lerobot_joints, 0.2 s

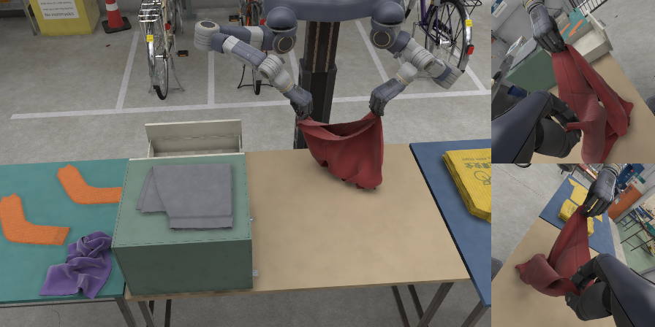R joints 73 102 -87 116 126 -58 -43, 360 -161 1132, -1 1 -100, 19 98 0, 0, tips 16 44 122, 20 59 126, 5 57 124, -13 53 121, -27 54 109. L joints 60 65 -62 118 95 -91 -24, 360 140 1132, 1 0 -100, -21 98 0, 0, tips 17 -44 121, 21 -59 125, 4 -58 125, -12 -53 122, -28 -55 109. Torso joints 679. Base. Camera 1654 -415 2181, -70 2 -71, 5 100 -2
{"right_j1.pos": 72.8, "right_j2.pos": 101.8, "right_j3.pos": -87.5, "right_j4.pos": 116.5, "right_j5.pos": 126.2, "right_j6.pos": -57.7, "right_j7.pos": -42.9, "right_grip.pos": 0, "right_thumb_x.pos": 15.7, "right_thumb_y.pos": 44.1, "right_thumb_z.pos": 121.8, "right_index_x.pos": 20.5, "right_index_y.pos": 58.7, "right_index_z.pos": 125.6, "right_middle_x.pos": 4.7, "right_middle_y.pos": 56.6, "right_middle_z.pos": 124.2, "right_ring_x.pos": -12.7, "right_ring_y.pos": 52.7, "right_ring_z.pos": 121.3, "right_little_x.pos": -27.1, "right_little_y.pos": 54.1, "right_little_z.pos": 109.4, "left_j1.pos": 59.6, "left_j2.pos": 65.4, "left_j3.pos": -62.2, "left_j4.pos": 118.3, "left_j5.pos": 95.1, "left_j6.pos": -91.2, "left_j7.pos": -23.9, "left_grip.pos": 0, "left_thumb_x.pos": 17.0, "left_thumb_y.pos": -44.4, "left_thumb_z.pos": 121.3, "left_index_x.pos": 21.0, "left_index_y.pos": -59.2, "left_index_z.pos": 125.2, "left_middle_x.pos": 4.1, "left_middle_y.pos": -57.6, "left_middle_z.pos": 125.2, "left_ring_x.pos": -12.4, "left_ring_y.pos": -53.2, "left_ring_z.pos": 121.9, "left_little_x.pos": -28.0, "left_little_y.pos": -54.8, "left_little_z.pos": 108.8, "t1.pos": 678.5, "forward.pos": 0.0, "left.pos": 0.0, "turn_left.pos": 0.0}

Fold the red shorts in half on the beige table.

{"right_j1.pos": 74.3, "right_j2.pos": 102.2, "right_j3.pos": -82.9, "right_j4.pos": 117.3, "right_j5.pos": 127.4, "right_j6.pos": -60.7, "right_j7.pos": -40.5, "right_grip.pos": 0, "right_thumb_x.pos": 17.3, "right_thumb_y.pos": 57.7, "right_thumb_z.pos": 115.9, "right_index_x.pos": 20.8, "right_index_y.pos": 47.2, "right_index_z.pos": 121.1, "right_middle_x.pos": 4.0, "right_middle_y.pos": 53.4, "right_middle_z.pos": 123.0, "right_ring_x.pos": -12.6, "right_ring_y.pos": 52.3, "right_ring_z.pos": 121.1, "right_little_x.pos": -27.1, "right_little_y.pos": 54.0, "right_little_z.pos": 109.4, "left_j1.pos": 59.1, "left_j2.pos": 68.0, "left_j3.pos": -59.0, "left_j4.pos": 118.9, "left_j5.pos": 98.4, "left_j6.pos": -92.6, "left_j7.pos": -21.5, "left_grip.pos": 0, "left_thumb_x.pos": 17.6, "left_thumb_y.pos": -56.2, "left_thumb_z.pos": 116.1, "left_index_x.pos": 20.4, "left_index_y.pos": -48.0, "left_index_z.pos": 121.1, "left_middle_x.pos": 4.4, "left_middle_y.pos": -51.6, "left_middle_z.pos": 122.2, "left_ring_x.pos": -12.4, "left_ring_y.pos": -53.5, "left_ring_z.pos": 121.8, "left_little_x.pos": -28.0, "left_little_y.pos": -54.8, "left_little_z.pos": 108.8, "t1.pos": 679.7, "forward.pos": -0.1, "left.pos": 0.0, "turn_left.pos": 0.0}
